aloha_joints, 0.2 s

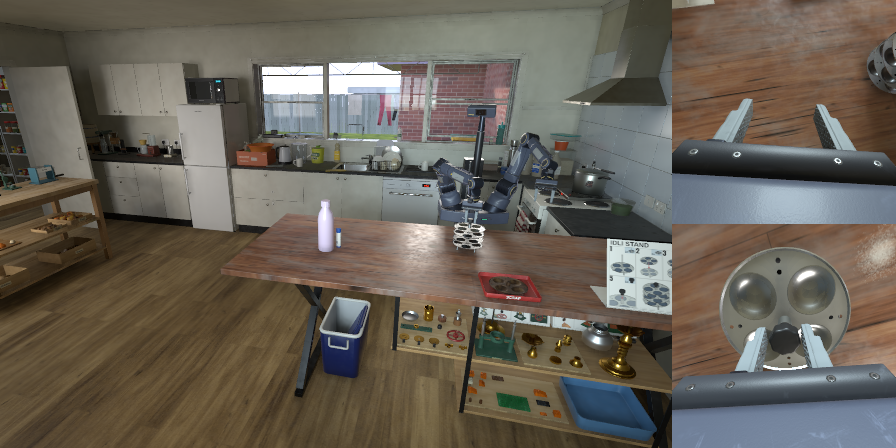R joints 1 55 34 59 -46 83 -132, 601 -110 175, 0 0 -100, -27 -96 0, 39. L joints -43 7 -56 102 11 39 138, 512 290 295, 57 -19 -80, -31 -95 0, 70. Torso joints 594. Base. Camera 2734 -516 894, -92 -17 -34, -18 98 0
[-0.753, 0.126, -0.985, 1.778, 0.194, 0.679, 2.409, 0.64, 0.025, 0.957, 0.586, 1.033, -0.799, 1.452, -2.305, 0.35, 0.594, 0.000, 0.000, 0.000]

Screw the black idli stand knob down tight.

[-0.752, 0.127, -0.985, 1.778, 0.194, 0.678, 2.409, 0.64, 0.034, 0.966, 0.610, 1.027, -0.818, 1.463, -2.481, 0.00, 0.594, 0.000, 0.000, 0.000]
